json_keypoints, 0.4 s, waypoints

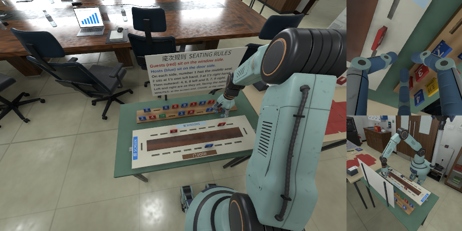R 473 -126 66, -3 -1 -100, 100 9 -3, 28, tips 0 -22 146, 18 11 146, -19 11 146. Base. Camera 43 205 719, 55 -4 -83, -7 -100 0
{"arm": {"points": [476.2, -124.4, 185.7, 449.5, -128.1, 66.4, 496.8, -123.8, 65.1], "thumb": [0.0, -22.1, 146.3], "index": [18.4, 10.9, 146.4], "middle": [-18.8, 11.0, 146.4]}, "base": [0.0, 0.0, 0.000]}

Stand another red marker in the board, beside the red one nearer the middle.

{"arm": {"points": [609.4, -110.3, 179.4, 583.3, -113.0, 59.9, 631.3, -108.8, 59.0], "thumb": [0.0, -22.9, 146.6], "index": [18.8, 11.1, 146.5], "middle": [-19.2, 11.4, 146.5]}}
